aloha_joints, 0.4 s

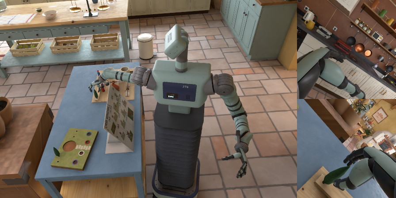R joints -44 12 86 80 85 -59 -19, -210 -708 942, 7 -20 -98, 32 -92 21, 45, tips 12 10 104, 18 68 105, 3 69 105. L joints -11 26 11 130 52 -37 86, 426 289 1145, 65 -76 -9, -76 -65 -2, 81, tips 13 10 103, 18 -89 104, 3 -89 105. Torso joints 379. Base. Camera 1043 86 2134, -70 -20 -68, -21 98 -6
[-0.197, 0.459, 0.188, 2.269, 0.908, -0.649, 1.503, 1.00, 0.013, 0.010, 0.103, 0.018, -0.089, 0.104, 0.003, -0.089, 0.105, -0.761, 0.211, 1.495, 1.394, 1.490, -1.026, -0.340, 0.56, 0.012, 0.010, 0.104, 0.018, 0.068, 0.105, 0.003, 0.069, 0.105, 0.379, 0.000, 0.000, 0.000]

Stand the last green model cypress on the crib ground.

[-0.197, 0.459, 0.189, 2.270, 0.908, -0.649, 1.503, 1.00, 0.013, 0.010, 0.103, 0.018, -0.089, 0.104, 0.003, -0.089, 0.105, -0.713, 0.216, 1.488, 1.296, 1.492, -0.965, -0.460, 0.56, 0.012, 0.010, 0.104, 0.018, 0.068, 0.105, 0.003, 0.069, 0.105, 0.379, 0.000, 0.000, 0.000]
